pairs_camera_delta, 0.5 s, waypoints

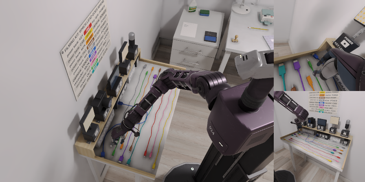R -98 281 1297, 2 73 68, -97 17 -15, 8, tips 13 25 105, 13 53 105, 5 37 62, -8 34 55, -18 33 50. Base. Camera 2048, 0 -62 -78

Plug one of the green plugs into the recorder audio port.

position x=-3 y=-20 z=+35 rotation rx=-25.2 ry=+17.8 rz=+18.3 thumb thumb_x=+0 thumb_y=+0 thumb_z=+0 index index_x=+0 index_y=+0 index_z=+0 middle middle_x=+0 middle_y=+0 middle_z=+0 ring ring_x=+0 ring_y=+0 ring_z=+0 little little_x=+0 little_y=+0 little_z=+0
